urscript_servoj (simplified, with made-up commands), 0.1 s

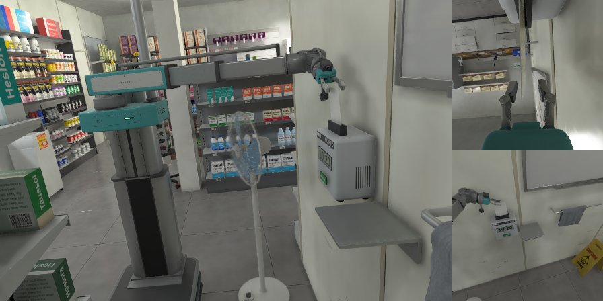R joints -72 191 229 -64 -73 -95, 501 862 1340, 91 2 -41, 0 100 5, 34. Torso joints 920. Camera 1432 538 1436, -96 -3 -27, 0 99 -11
servoj([-1.2627, 0.191, 0.229, -1.1249, -1.2700, -1.6599])
rq_move(131)
set_torso([0.920])

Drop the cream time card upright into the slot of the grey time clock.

servoj([-1.2710, 0.190, 0.228, -1.1647, -1.2753, -1.6510])
